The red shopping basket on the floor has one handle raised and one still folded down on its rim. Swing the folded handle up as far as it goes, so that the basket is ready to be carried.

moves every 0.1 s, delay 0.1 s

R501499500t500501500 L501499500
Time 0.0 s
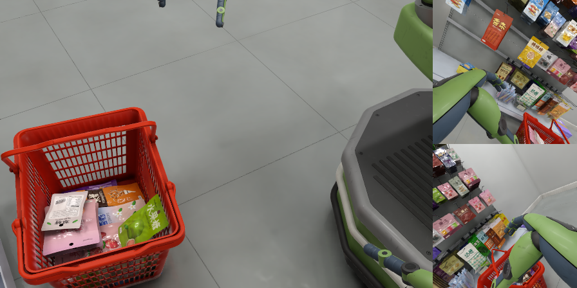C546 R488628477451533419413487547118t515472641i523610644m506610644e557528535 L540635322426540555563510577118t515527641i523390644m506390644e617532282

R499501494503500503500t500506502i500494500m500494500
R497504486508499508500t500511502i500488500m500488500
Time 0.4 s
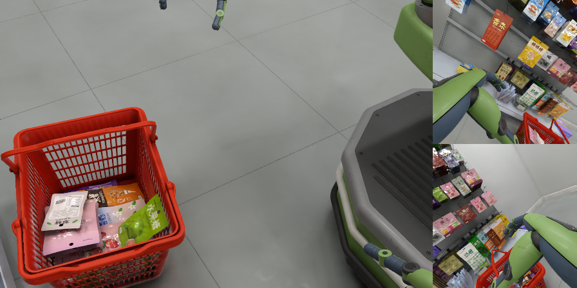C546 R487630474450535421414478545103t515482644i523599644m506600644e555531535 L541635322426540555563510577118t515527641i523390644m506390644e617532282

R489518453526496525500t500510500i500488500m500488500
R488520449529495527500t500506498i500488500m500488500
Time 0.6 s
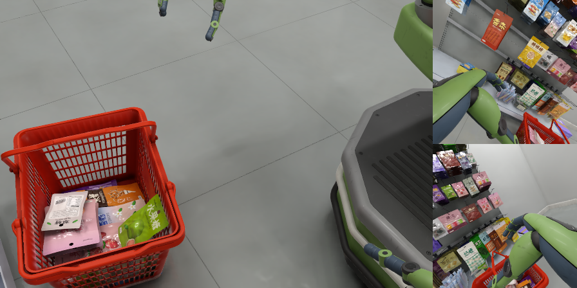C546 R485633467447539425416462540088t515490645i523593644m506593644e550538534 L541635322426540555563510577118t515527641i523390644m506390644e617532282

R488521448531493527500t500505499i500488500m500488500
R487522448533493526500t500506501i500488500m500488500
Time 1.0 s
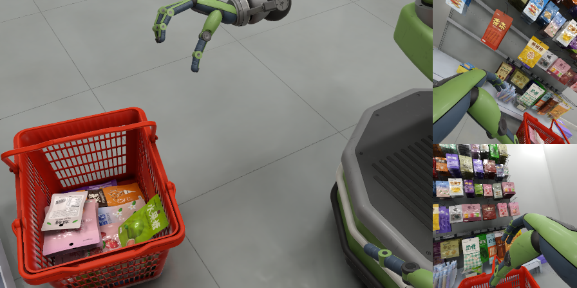C546 R481639454441547434427434519071t515493645i523579644m506580644e541548530 L540635322426540555563510577118t515527641i523390644m506390644e617532282

R488523447534490523500t500506500i500496500m500496500
R488523447535489522500t500509501
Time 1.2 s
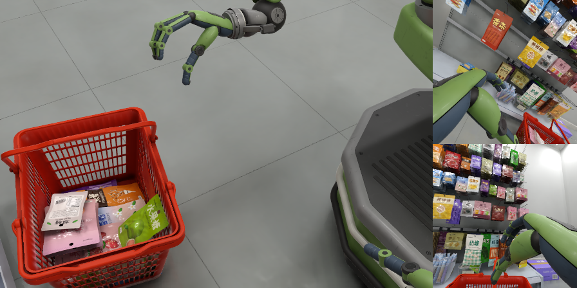C546 R478644444437552442437422498062t515498645i523575644m506575644e532554522 L541635322426540555563510577118t515527641i523390644m506390644e617532282

R487523447536488520500t500502501i500497500
R487523447536488519500t500510502i499492498m500495499
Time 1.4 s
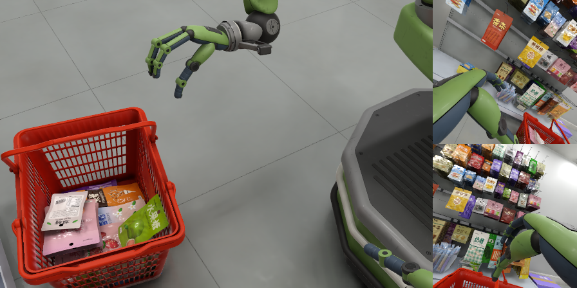C546 R476648436434555449447418479055t515503645i523573644m506574644e527556515 L541635322426540555563510577118t515527641i523390644m506390644e617532282

R487523447537487517500t500504500i500501500m500499500
R487524448537487516500i500502500
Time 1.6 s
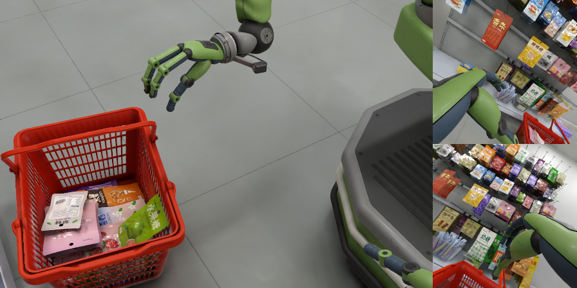C546 R473652428432559456456419460048t515507646i523569643m506571643e522556508 L541635322426540555563510577118t515527641i523390644m506390644e617532282

R487524448537486514500t500501500i500502501m500501500
R487525449538485513500i500501500m500501500
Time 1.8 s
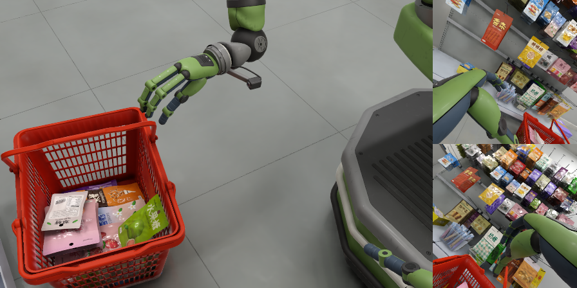C546 R471656421431562463466426442050t515508646i523573644m506573644e518555499 L541635322426540555563510577118t515527641i523390644m506390644e617532282

R487526448538485511500m500501500
R487526449538484510500
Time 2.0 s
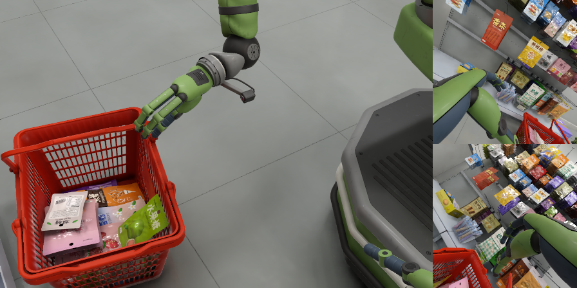C546 R468661413430564470475438425049t515508646i523573644m506573644e515554490 L541635322426540555563510577118t515527641i523390644m506390644e617532282

R487526449538484509500
R487527450538484507500
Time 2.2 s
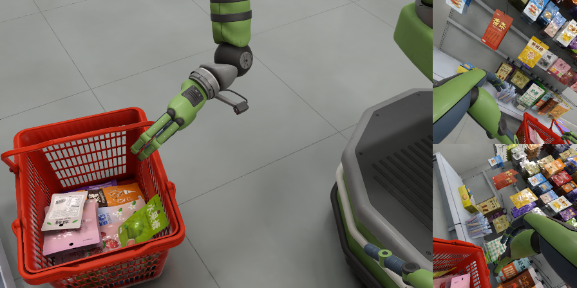C546 R466664408429566476482450415050t515508646i523573644m506573644e514553485 L541635322426540555563510577118t515527641i523390644m506390644e617532282

R487528450538484505500
R487528450539483504500
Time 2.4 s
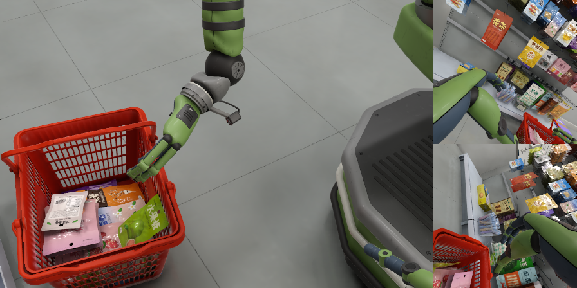C546 R463670399428568485494473404050t515508646i523573644m506573644e512550468 L541635322426540555563510577118t515527641i523390644m506390644e617532282

R487530450539483502500
R488530451539483501500
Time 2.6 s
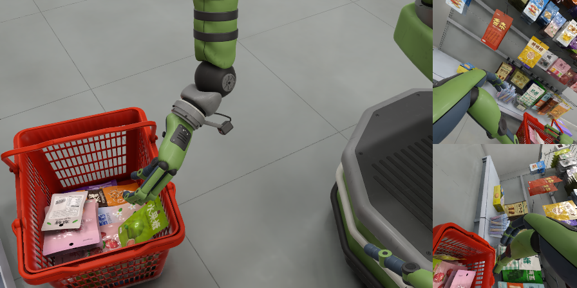C546 R461675391428569493503493400050t515508646i523573644m506573644e512548455 L541635322426540555563510577118t515527641i523390644m506390644e617532282

R488530453537483499500
R489529457534484498500
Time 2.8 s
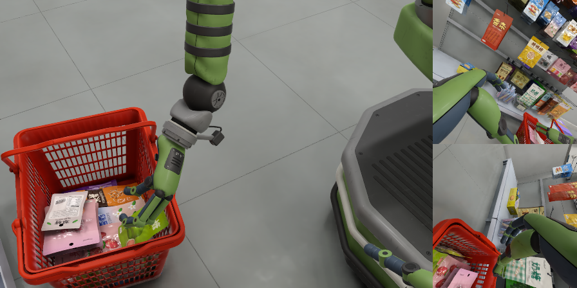C546 R459680384429570501512514402050t515508646i523573644m506573644e514548441 L541635322426540555563510577118t515527641i523390644m506390644e617532282

R491525463529487497500
R493520471524490498500
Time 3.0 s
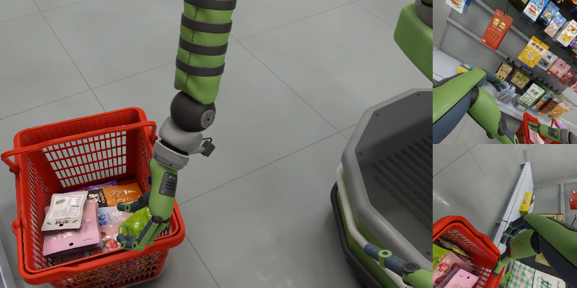C546 R457685379430571507521530407050t515508646i523573644m506573644e516551429 L541635322426540555563510577118t515527641i523390644m506390644e617532282

R496513480517493498500
hold
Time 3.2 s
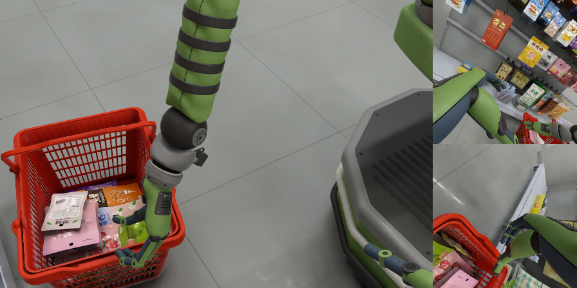C546 R456688375430571512525540412050t515508646i523573644m506573644e519553421 L541635322426540555563510577118t515527641i523390644m506390644e617532282

hold
hold
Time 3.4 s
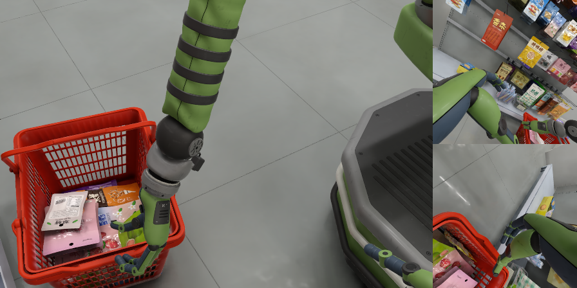C546 R456688374431571513527542414050t515508646i523573644m506573644e520554419 L541635322426540555563510577118t515527641i523390644m506390644e617532282

hold
hold
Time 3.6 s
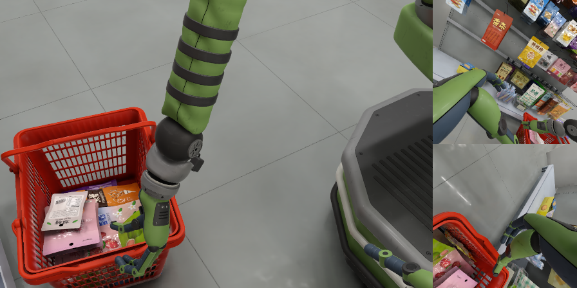C546 R456688374431571513527543414050t515508646i523573644m506573644e520554419 L541635322426540555563510577118t515527641i523390644m506390644e617532282

R496509499
R493518499
R490527499
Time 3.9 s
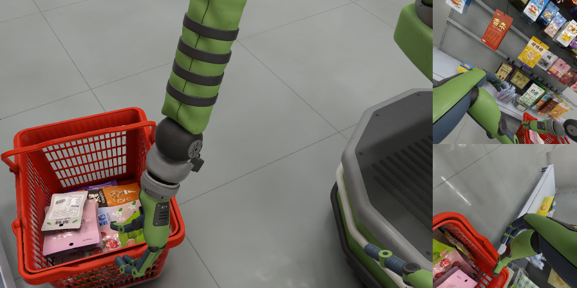C546 R455689374431571513527543414050t515508646i523573644m506573644e519556419 L541635322426539555563510577118t515527641i523390644m506390644e617532282

R488530500
R488529503
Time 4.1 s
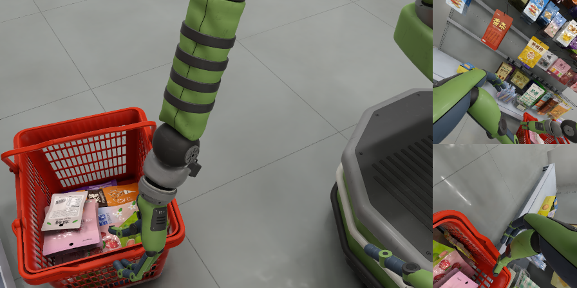C546 R454693374431571514527543414050t515508646i523573644m506573644e519558419 L541635322426540555563510577118t515527641i523390644m506390644e617532282

R489525507
R491518510
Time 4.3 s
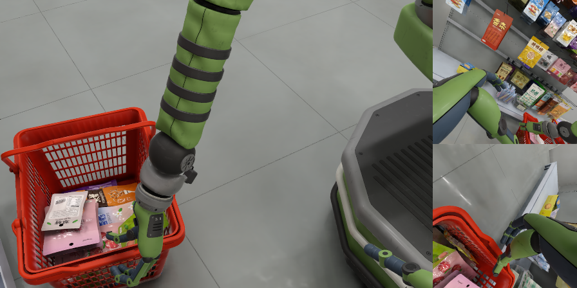C546 R452699374431571514527543414050t515508646i523573644m506573644e517566421 L541635322426540555563510577118t515527641i523390644m506390644e617532282

R491510511
R494503509
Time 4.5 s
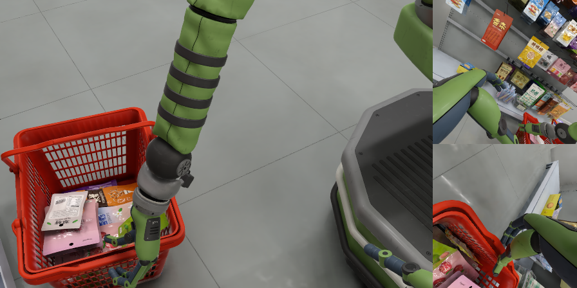C546 R450702376431571514527543414050t515508646i523573644m506573644e517569423 L541635322426540555563510577118t515527641i523390644m506390644e617532282

R496495506
R499487504
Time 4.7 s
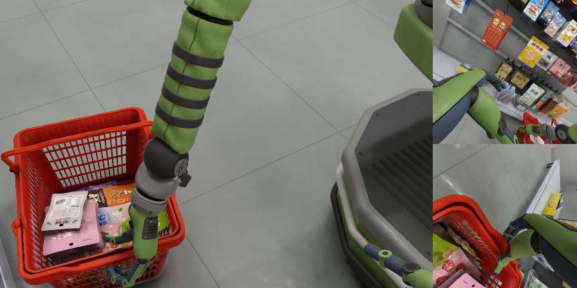C546 R449702377431571513527543414050t515508646i523573644m506573644e516569424 L541635322426540555563510577118t515527641i523390644m506390644e617532282

R499479503
R499471504
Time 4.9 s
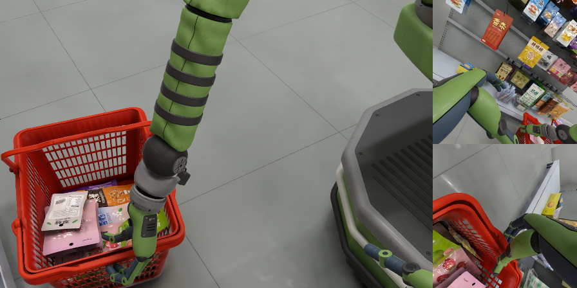C546 R449700377431571513527543414050t515508646i523573644m506574644e516567425 L541635322426540555563510577118t515527641i523390644m506390644e617532282

R498464507
R496456513m500499500
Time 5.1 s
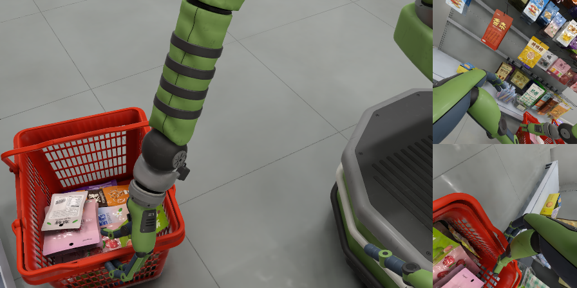C546 R449696378431571513527543414050t515508646i523573644m506574644e516562426 L541635322426539555563510577118t515527641i523390644m506390644e617532282

R494450519
R491446527
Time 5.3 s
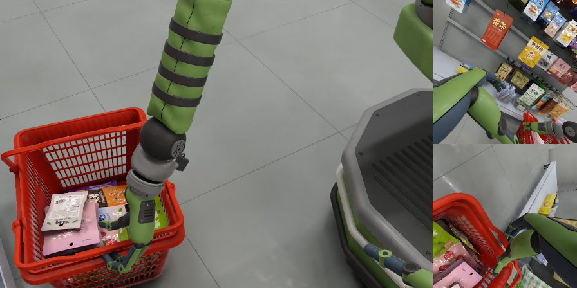C546 R448690380431571513527543414050t515508646i523573644m506574644e516555428 L541635322426539555563510577118t515527641i523390644m506390644e617532282

R489446534m500499500
R486449541
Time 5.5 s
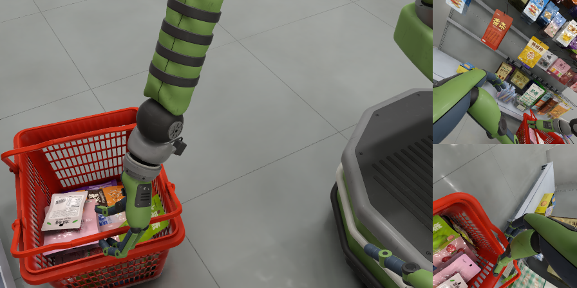C546 R447683383431571513527543414050t515508646i523573644m506574644e516552431 L541635322426539555563510577118t515527641i523390644m506390644e617532282

R485453546
R483462552
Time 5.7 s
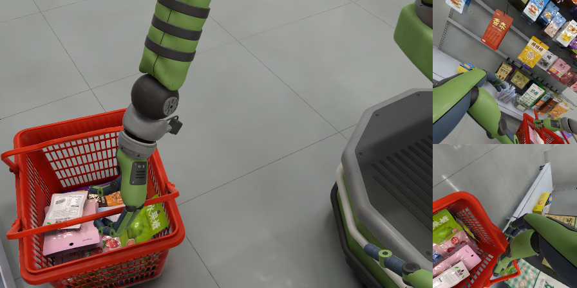C546 R445674390431571513527543414050t515508646i523573644m506574644e515542442 L541635322426539555563510577118t515527641i523390644m506390644e617532282

R482470554
R482479554
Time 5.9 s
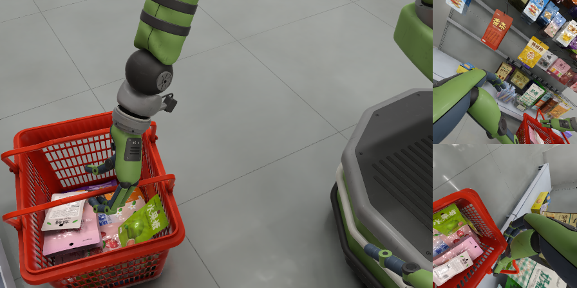C546 R443668398431571513527543414050t515508646i523573644m506573644e515539451 L541635322426539555563510577118t515527641i523390644m506390644e617532282

R483486552
R484493548
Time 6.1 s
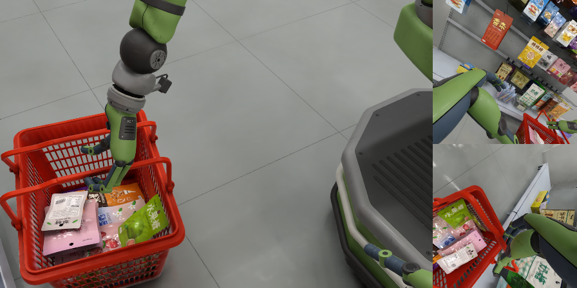C546 R440665407431571513527543414050t515508646i523573644m506573644e514538461 L541635322426539555563510577118t515527641i523390644m506390644e617532282

R485499543
R487503538
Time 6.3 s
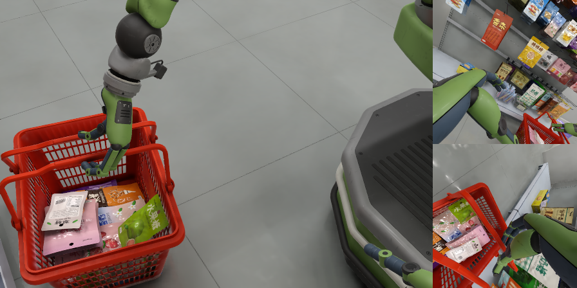C546 R438664414431571513527543414050t515508646i523573644m506573644e514540469 L541635322426540555563510577118t515527641i523390644m506390644e617532282

R489505532
R492506526
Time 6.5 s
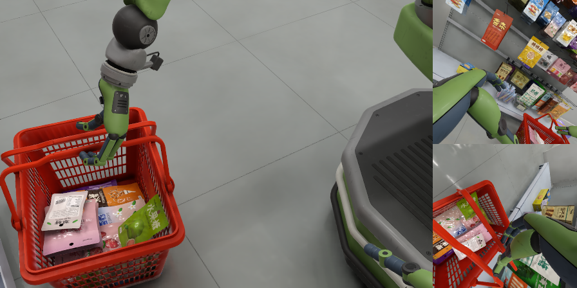C546 R436664420431571513527543414050t515508646i523573644m506573644e514542474 L541635322426540555563510577118t515527641i523390644m506390644e617532282

R494505519
R496503512
